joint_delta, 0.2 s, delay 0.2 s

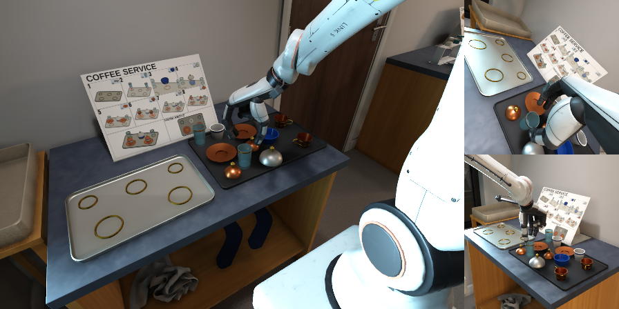R joints 16 1 126 37 42 -93, 545 -28 925, -1 0 -100, 86 50 -1, 60, tips 21 26 176, 34 107 178, 9 108 178, -14 58 94, -30 56 85. Torso joints 459. Base. Camera 20 311 1348, 69 -38 -62, -50 -87 -2

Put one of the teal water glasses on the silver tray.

R498498507514485497501t500499500i500500500m500499500l500500500 B500500500
